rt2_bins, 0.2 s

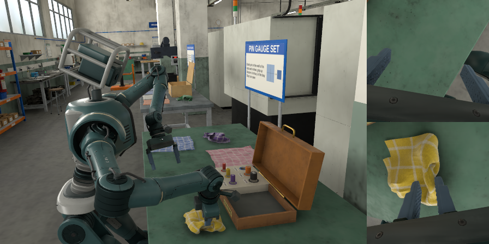R 390 -308 58, 1 40 -92, 2 -92 -40, 22. L 284 15 135, 18 -43 -88, -94 -35 -2, 109. Base. Camera 213 -1155 634, 13 96 -26, 99 -14 -5

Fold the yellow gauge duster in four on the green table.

0 128 122 142 120 129 128 203 128 128 128 128 128 128 1 128 128 128
